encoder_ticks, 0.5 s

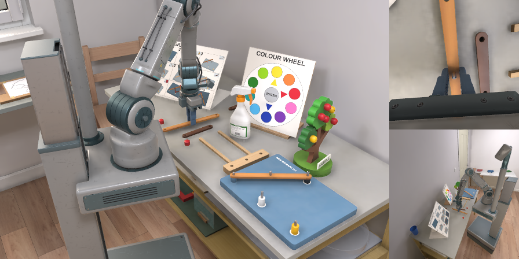R joints -34 37 21 124 -33 23 69, 315 319 24, 0 0 -100, 21 -98 0, 20. Torso joints 448. Camera 1 -1087 852, 19 83 -52, 97 -25 -4
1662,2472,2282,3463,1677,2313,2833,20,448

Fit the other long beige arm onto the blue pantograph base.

1813,2410,2360,3546,1623,2319,2588,0,448
